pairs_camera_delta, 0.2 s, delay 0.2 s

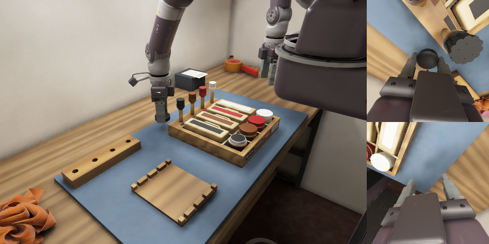R 323 -167 920, 1 86 51, -9 -51 86, 70. L -75 -25 856, 2 86 51, -5 51 -86, 54. Base. Camera 1276, -2 -87 -50

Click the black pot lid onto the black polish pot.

R: position x=+0 y=+0 z=+0 | L: position x=+0 y=-13 z=-63 rotation rx=-0.9 ry=-8.0 rz=-4.8 grip=-10 | base forward=+0 left=+0 turn_left=+0.0
